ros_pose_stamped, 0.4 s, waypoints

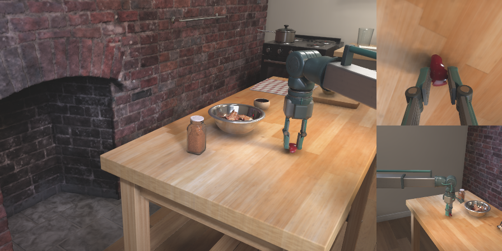R 861 -143 937, 0 0 -100, -67 -74 0, 23. Base. Camera 291 618 1340, 76 -53 -37, -56 -83 2
pose: {position: {x: 0.8608, y: -0.1432, z: 0.9369}, orientation: {x: 0.933, y: -0.359, z: 0.000, w: 0.000}}
gripper: {position: 0.0231}
base: {forward: 0.0000, left: 0.0000, turn_left: 0.000}

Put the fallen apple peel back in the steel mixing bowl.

pose: {position: {x: 0.8986, y: -0.1348, z: 1.0016}, orientation: {x: 0.933, y: -0.359, z: 0.000, w: 0.000}}
gripper: {position: 0.0205}
